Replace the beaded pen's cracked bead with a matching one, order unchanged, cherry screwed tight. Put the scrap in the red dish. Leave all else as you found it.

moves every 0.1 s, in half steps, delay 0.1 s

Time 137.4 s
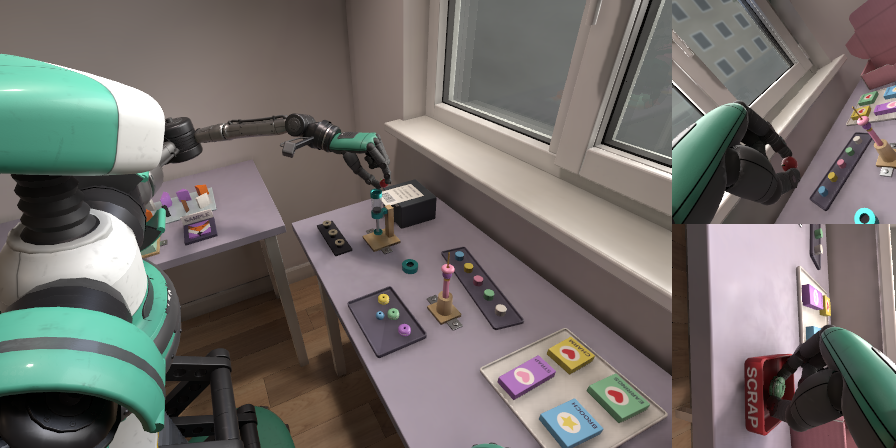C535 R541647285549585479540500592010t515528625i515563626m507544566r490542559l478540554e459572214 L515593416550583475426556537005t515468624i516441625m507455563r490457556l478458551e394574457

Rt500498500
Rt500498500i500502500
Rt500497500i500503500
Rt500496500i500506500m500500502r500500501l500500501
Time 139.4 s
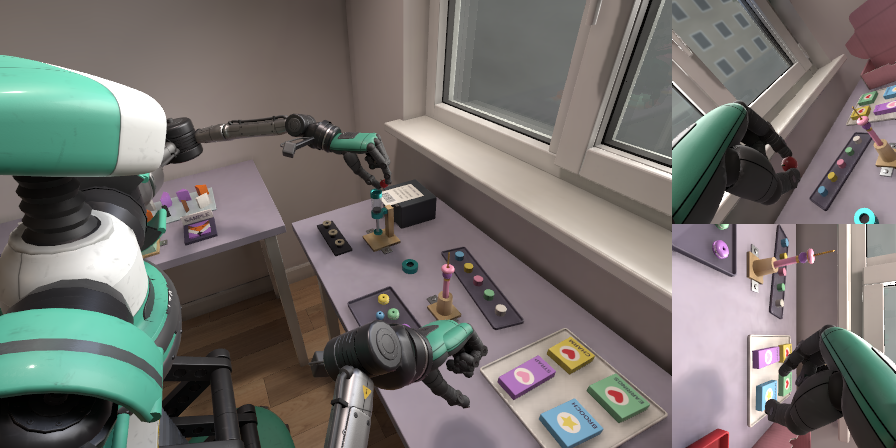C535 R530621320555580476540500592017t515524624i515569625m507543574r490540566l479539560e477588227 L515593416550583475426556537005t515468624i516441625m507455563r490457556l478458551e394575457

R463502613498500492500
R463512613496500493500
R464524612497500495500
R466536607e532546612
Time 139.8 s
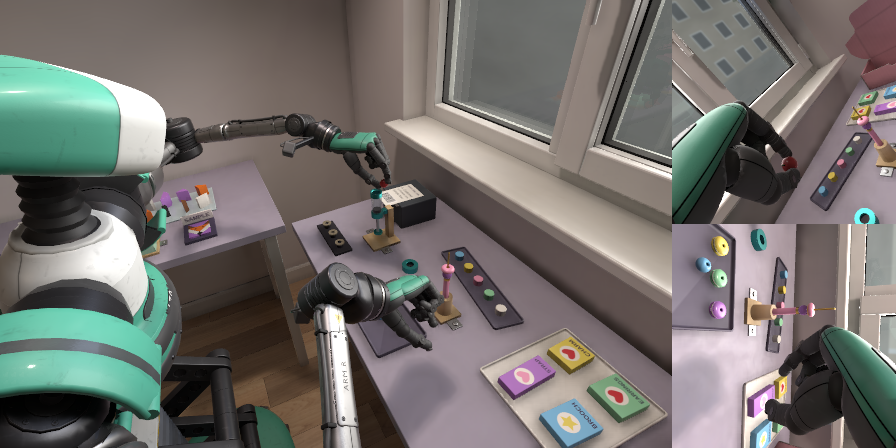C535 R523624343558577474540500592017t515524624i515569625m507543574r490540566l479539560e489602251 L515593416550583475426556537005t515468624i516441625m507455563r490457556l478458551e394575457

R467548601e517540599
R470556595e506536592
R474558581
R478554569502498499500
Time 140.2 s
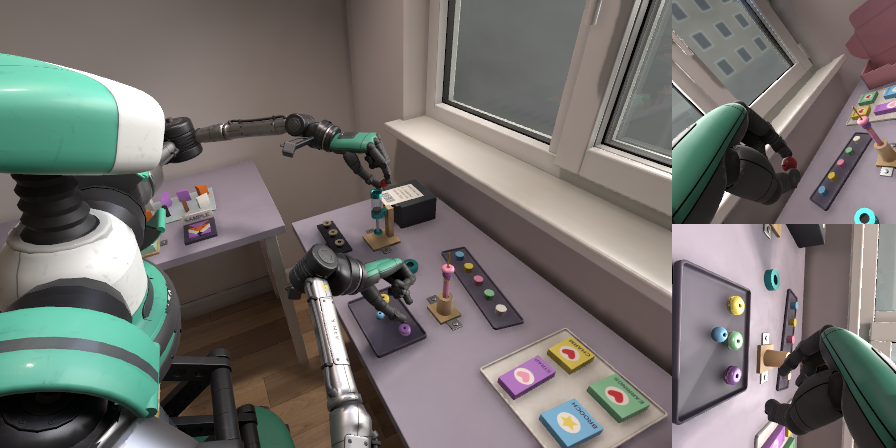C535 R517634362558577474540501591017t515524624i515569625m507543574r490540566l479539560e492610270 L515593416550583475426556537005t515468624i516441625m507455563r490457556l478458551e394574457

R482542552
R488530538
R493516520
hold
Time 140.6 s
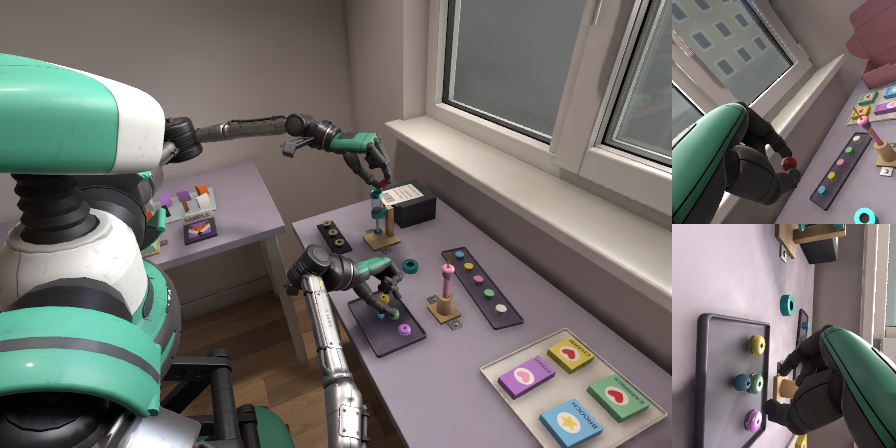C535 R515641371559577474540500592017t515524624i515569625m507543574r490540566l479539560e490613277 L515593416550583475426556537005t515468624i516441625m507455563r490457556l478458551e394574457

Lt503485495i502513496
R499498498500500500500
hold
hold
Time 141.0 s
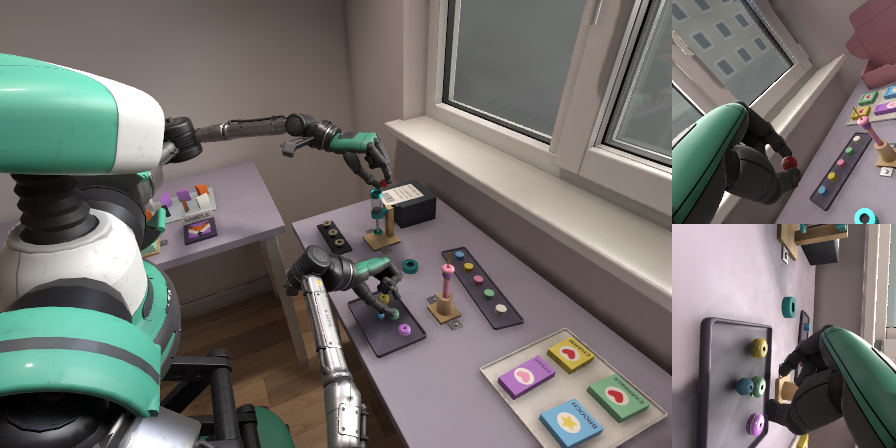C535 R514641371559577474540500592017t515524624i515569625m507543574r490540566l479539560e490613278 L515593416550583475426556537005t517467624i515440626m507455563r490457556l478458551e394574457

R502514499t500498500i500502500
R502528496 Lt500486496i502515495
R502532496
R501522497
